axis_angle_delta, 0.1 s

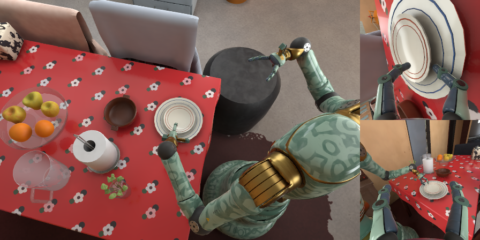R 350 -87 264, 4 100 -7, 100 -5 -9, 83, tips 0 -50 96, 0 49 97. L 386 231 36, 52 -49 -70, -52 47 -71, 31, tips 0 24 95, 0 -19 96. Camera 80 382 959, 33 -19 -92, -52 -85 -1

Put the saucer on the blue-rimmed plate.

right position: 0.0 0.1 0.0
left position: -1.1 1.5 2.0; rotation: -0.18 -0.23 0.95 1.6; gripper: 3.9; thumb: 0.0 0.7 0.0; index: 0.0 -0.1 -0.1
